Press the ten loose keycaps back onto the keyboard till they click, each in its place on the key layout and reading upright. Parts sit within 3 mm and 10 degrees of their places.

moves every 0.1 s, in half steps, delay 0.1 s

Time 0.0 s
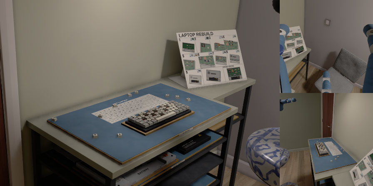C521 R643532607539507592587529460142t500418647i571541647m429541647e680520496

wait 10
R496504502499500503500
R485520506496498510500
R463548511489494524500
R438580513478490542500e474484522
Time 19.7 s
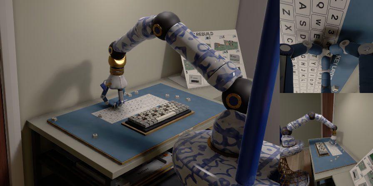C521 R484654613501600499453501588017t500483632i515507633m486507633e528553556

R508460488500508500500
R516454476500518500500
R529460455500536500500e510446452
R544470434500554500500
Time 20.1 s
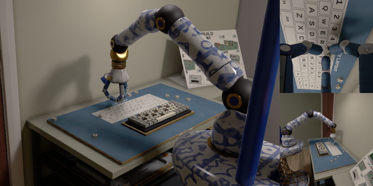C521 R487646609500600500463500593017t500483632i515507633m486507633e530547552

R557482413500570500500
R567492400500582500500
R571498394497588499500
R569502395497586499500
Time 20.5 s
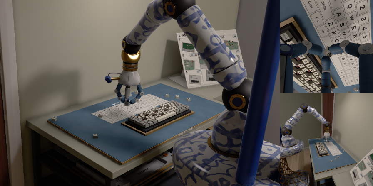C521 R500642589500600501517500599017t500483632i515507633m486507633e534532537

R557508409497574499500
R546512429497558499500
R531512455499538498500
R518508475499522498500
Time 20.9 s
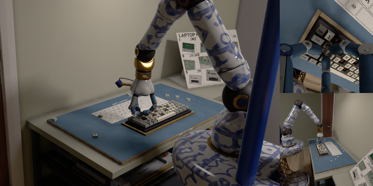C521 R512644572500600500563500578017t500483632i515507633m486507633e541523524

R506504489
hold
hold
hold
R501504502499502498500
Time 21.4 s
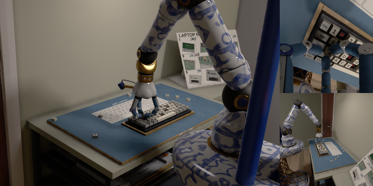C521 R513645569500600500568500574017t500483632i515507633m486507633e542523522

R503508503499504498500
R501510502500504500500
R500510500
R500508500
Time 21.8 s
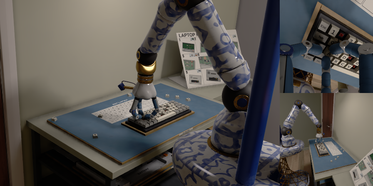C521 R513646570501600500569500572017t500483632i515507633m486507633e541523522

R501506502
hold
hold
hold
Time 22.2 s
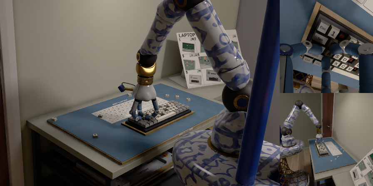C521 R513648570501600500569500572017t500483632i515507632m486507633e540524523

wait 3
Rt500499500i499501499m501501499
Rt500498501i501502500m499502500
Rt500498501i502503500m498502500
hold
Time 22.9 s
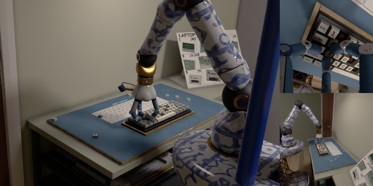C521 R513648570501600500569500572019t500482632i515508632m485509632e540524523

hold
Rt500499500
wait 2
R503494503t500501500i499500500m501499500
R507490506t500505500i496498500m504498500
R507492506
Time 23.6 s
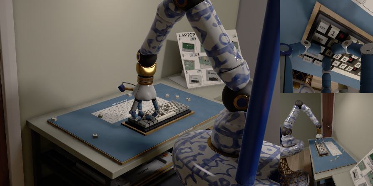C521 R514647570501600500569500572022t500481632i516510632m484509632e540524523

R504496505t500504500i496497500m504498500
R502500504t500504500i496497500m504497500
R500504500t500504500i496497500m504497500
R500512500t500504500i496498500m504497500
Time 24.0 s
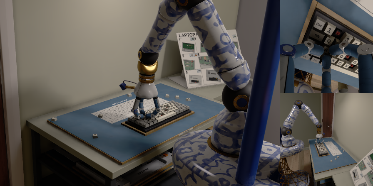C521 R515646571501600500569500572010t500487632i511506633m489506633e541524523

R502516499t500504500i496498500m505498500
R500520500t500504500i496498500m505498500
R500524500t500504500i496498500
R500524500m504498501
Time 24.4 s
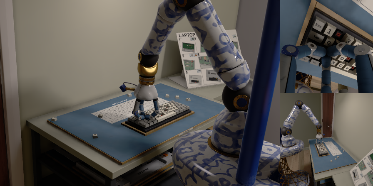C521 R515648571500600500569500572001t500491632i508504632m493504632e540524524

Rt500503501
hold
hold
R500506500t500492501i506504501m493504501
R498490501t500485501i513507501m486508501
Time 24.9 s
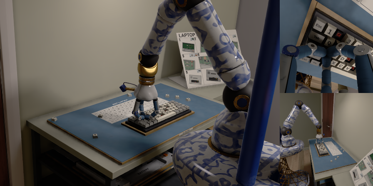C521 R515648571500600500569500572000t500492632i508504632m493504632e540524524

R491480504500496500500t500477500i520512500m479512500
R479478507500492500500t500484500i513507500m486508500
R455486512500484500500t500495500i505503500m494503500
R432490520500476500500t500502500m500500501
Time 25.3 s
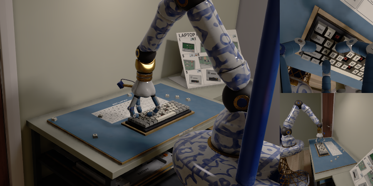C521 R509644573501600500564500577041t500470632i524514632m475514632e539525523

R411494526500468500500
R398498530500462500500
R392502532500460500500
R394508532501462502500
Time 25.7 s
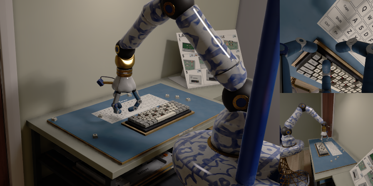C521 R491644578502600499545500589038t500473632i523513632m476514633e532531526

R409520527501466502500
R429530521499474503500e458556524
R454530515499484503500
R475526508502490504500
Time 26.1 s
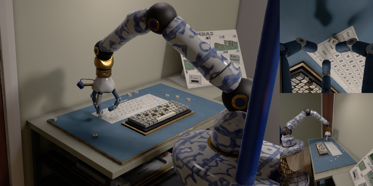C521 R473648583502600499524501597038t500473632i523513632m476514633e521543533

R489514505
hold
R500500500500500500500
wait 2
R501510502t500502500i498499500m503498499
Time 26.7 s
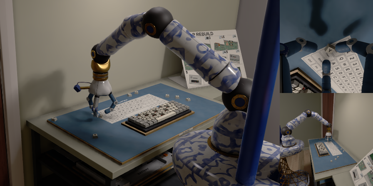C521 R470651584501600499521500598038t500473632i523513632m476514633e519547534

R503518501t500508500i493496500m508496499
R502516499t500511500i490494500m511494499
R500508500t500510500i491495500m509495500
Rt500499499i499499499m501499499
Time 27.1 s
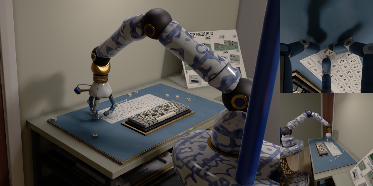C521 R471654584501600499521500598024t500480632i518510633m483510632e518548535

Rt500498500i499500500m500500501
Rt500502500i500501500m500501500
Rt500501500i497499499m503499499
Rt500501500i499499500m502499500
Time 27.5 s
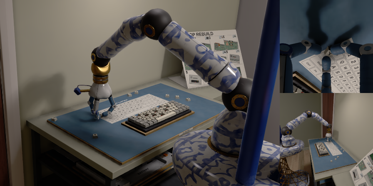C521 R471654584501600499521500598018t500483632i515509632m486509633e518549535

Rm501499499
Rt500501500i498499499m502499499
hold
hold
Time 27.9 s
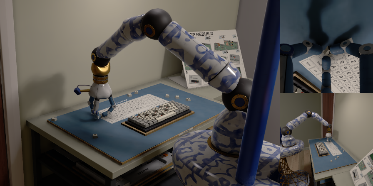C521 R471654584501600499521500598017t500483632i515508633m486508633e518549535

hold
R502488499
R502474499500502500500
R511460500500504500500
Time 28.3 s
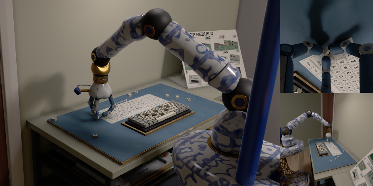C521 R471653584501600499521500598017t500484632i515508632m486508633e519548535

R522454501500506500500
R545460505500512500500
R566472507500518500500
R584482508500524500500
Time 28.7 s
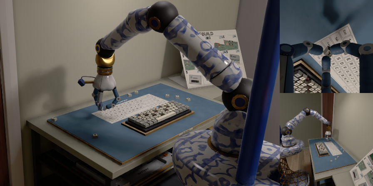C521 R476645585501600500526500597017t500484632i515508632m486508633e523541533

R599492508499528498500
R604498510499530498500
R605500512499530498500
R606500510499530498500
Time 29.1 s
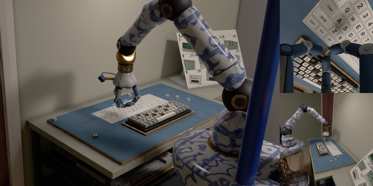C521 R499642587500600500548500588017t500484632i515508632m486508633e535530532

R602502509500528500500
R586506509500524500500
R568510508499520498500
R545510505499512498500
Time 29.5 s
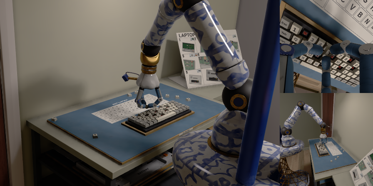C521 R520643589499600499564501577017t500484632i515508632m486508633e542525533

R525508503501506497500
R509506501
hold
hold
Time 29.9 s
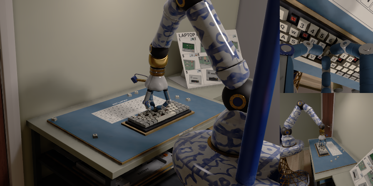C521 R525645589501600500568500574017t500484632i515508632m486508633e542526534

hold
R501504502
R503508501
R503508501498498501500
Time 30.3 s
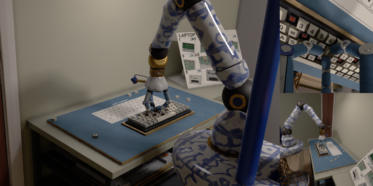C521 R525646590501600500567500574017t500484632i515508632m486508633e542526534

R502508499
R500508500500500500500
R500506500
hold
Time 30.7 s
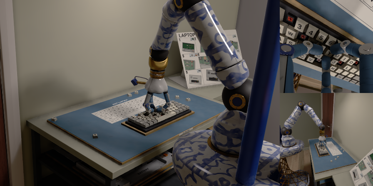C521 R525648590501600499567500574017t500484632i515508632m486508633e541527535

hold
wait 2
Rt500499500i500501499m500501499
Rt500497500i501502500m498502500
Ri502502500m497502500
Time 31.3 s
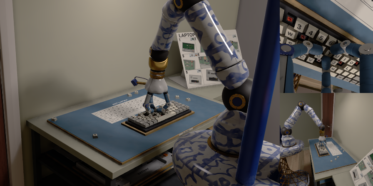C521 R525648590501600499567500574017t500484632i515508632m486508632e541527535

Rt500497501
hold
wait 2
R504494505t500506500i496498500m504498500
R506490508
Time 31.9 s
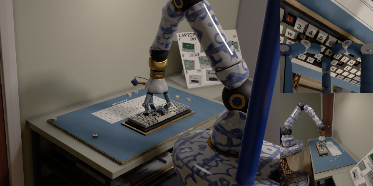C521 R525647590501600499567500574023t500481633i517510632m483510633e542527535

R505492507i496497500m504498500
R502498504t500505500i496497500m504498500
Rt500504500i496497500m504497500
R501504502t500504500i496498500m504497500
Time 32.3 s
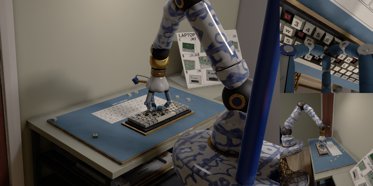C521 R526646591501600499567500574010t500488633i512507632m488507633e542526536

R500510500t500505500i496498500m504497500
R500516500t500505500i496498500m505498500
R502520499t500505500i496498500m505498500
R502524499i496498500
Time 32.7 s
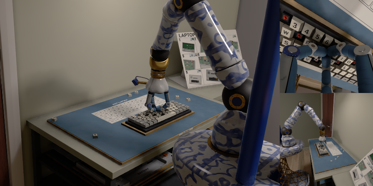C521 R526648591501600499567500574001t500493632i508505632m492504632e541527536

R502526499t500501500i499499500m501500500
Rt500501499i498499499m502499499
hold
hold
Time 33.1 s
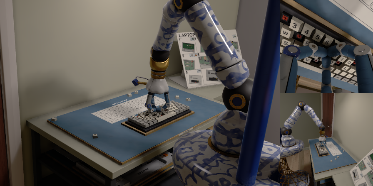C521 R526648591500600500567500574001t500493631i508505631m492504631e541527537

R502504499t500501501
R501488502t500496502i502501502m498501502
R505480511500498500500t500487502i510506501m491506501
R508476525500494500500t500482501i515508501m486509501
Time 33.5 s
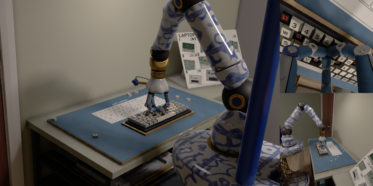C521 R526647591501600499567500574002t500492632i508505632m492504632e542527536

R514482548499486498500t500485500i513507500m487508500
R519488572497480497500t500492500
R527494595497476497500i503502500m496502500
R531498611498472496500
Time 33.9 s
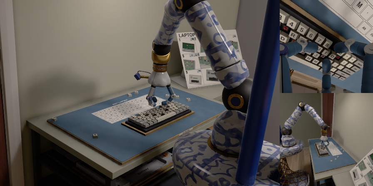C521 R529643601502600498560500580035t500474633i522512632m478513632e543529541

R532498617500470496500
R532500617499470498500
R532504617499468498500
R532510612500470496500
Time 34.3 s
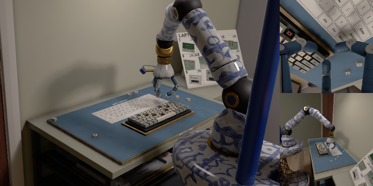C521 R537643630505600496538501593037t500473633i523513632m477513632e545543563

R528522597501474497500
R521532576502480499500
R512532549502488499500
R505526526502494499500
